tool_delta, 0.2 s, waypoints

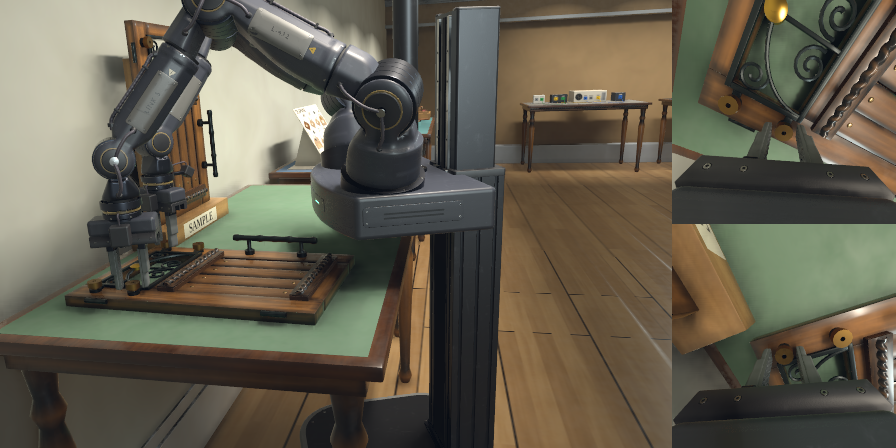R -401 338 1164, 0 100 0, 89 0 -46, 34. L -383 339 908, 0 100 0, 99 0 16, 34. Base. Camera 385, -1 26 97, 100 4 0

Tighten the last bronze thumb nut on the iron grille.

R500500500500500500493 L499500500500500500493 B500500500
